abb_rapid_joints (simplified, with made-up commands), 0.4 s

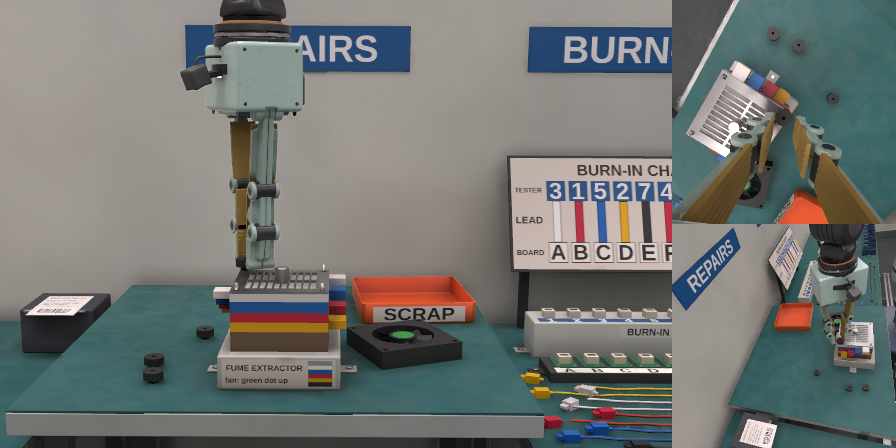R joints 30 45 100 1 35 -57, 722 -391 138, 0 1 -100, 45 -89 0, 27. Torso joints 163. Base. Camera 613 602 334, 1 -99 -17, -100 -1 0
MoveAbsJ [29.6,44.9,100.3,0.6,34.9,-56.8], v10, fine, tool0;
g_MoveTo 27.5;
Set_torso [163.2];
Set_base [0.0,0.0,0.0];

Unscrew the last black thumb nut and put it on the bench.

MoveAbsJ [28.3,44.9,100.1,0.1,35.0,-55.1], v40, fine, tool0;
Set_base [0.1,-0.1,0.0];
